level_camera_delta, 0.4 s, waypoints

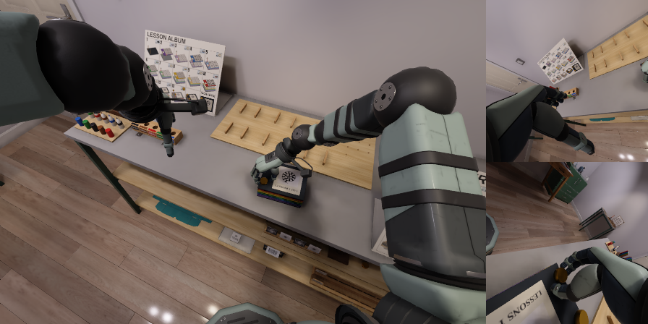R 71 586 403, 0 100 -1, -100 0 -4, 28, tips 13 18 105, 20 60 105, 5 57 105, -9 35 48. L -148 305 322, 0 100 0, 21 0 -98, 81, tips 13 10 103, 18 -89 104, 3 -89 105, -11 -90 102. Base. Camera 1457, 0 77 63, 100 0 0

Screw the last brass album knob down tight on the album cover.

R497500498500503500491t500507499i499495500m500498500r500498508 L500500500 B500500500
